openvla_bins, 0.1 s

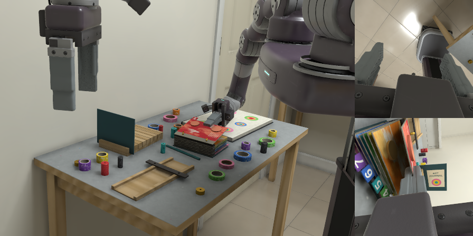R 108 24 1343, -53 44 -72, -6 -87 -48, 1. L -147 -39 566, -6 95 32, 8 -32 95, 94. Base. Camera 515, 6 -95 -32

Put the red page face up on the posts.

128 129 128 128 128 128 0 128 128 128 128 128 128 255 128 128 128
